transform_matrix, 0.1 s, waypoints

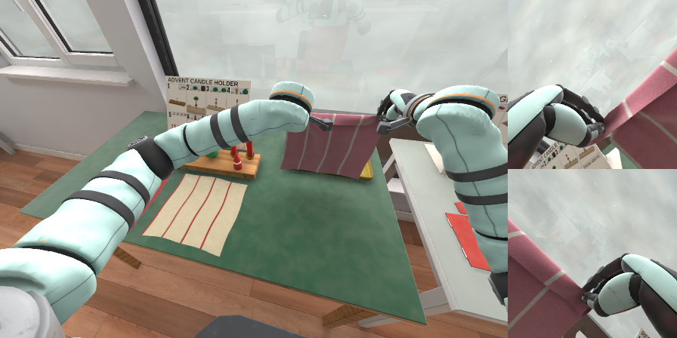R 657 -177 314, 50 5 -87, 86 8 50, 0, tips 14 38 102, 17 49 105, 3 47 104. L 633 52 315, 50 5 -87, -86 -8 -50, 0, tips 15 -38 102, 20 -49 105, 4 -48 104. Base. Head 15 38. Camera 156 22 587, 66 21 -72, 26 -97 -4
right matrix: -0.096 0.862 0.498 0.657 0.995 0.082 0.050 -0.177 0.002 0.500 -0.866 0.314; gripper: 0.000; thumb: 0.014 0.038 0.102; index: 0.017 0.049 0.105; middle: 0.003 0.047 0.104
left matrix: 0.098 -0.863 0.495 0.633 -0.995 -0.084 0.049 0.052 -0.001 -0.498 -0.867 0.315; gripper: 0.000; thumb: 0.015 -0.038 0.102; index: 0.020 -0.049 0.105; middle: 0.004 -0.048 0.104
base: 0.000 0.000 0.000
head: 0.263 0.662

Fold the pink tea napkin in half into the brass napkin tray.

right matrix: -0.095 0.865 0.493 0.656 0.995 0.082 0.048 -0.177 0.001 0.496 -0.868 0.314; thumb: 0.016 0.056 0.093; index: 0.016 0.034 0.098; middle: 0.004 0.041 0.101
left matrix: 0.099 -0.865 0.492 0.633 -0.995 -0.088 0.046 0.053 0.004 -0.494 -0.869 0.314; thumb: 0.016 -0.055 0.092; index: 0.017 -0.035 0.098; middle: 0.004 -0.042 0.101
head: 0.265 0.662
